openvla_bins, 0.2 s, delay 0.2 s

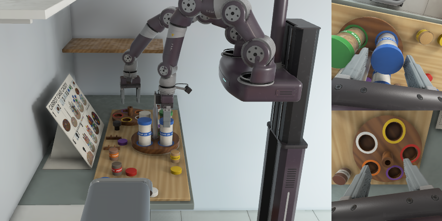R -175 -50 1963, -2 93 38, -98 6 -21, 65. L 4 42 1645, -2 93 37, 2 37 -93, 72. Base. Camera 798, 1 -93 -37

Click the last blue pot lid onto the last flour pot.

128 128 128 128 128 128 177 125 114 118 129 128 128 194 128 128 128
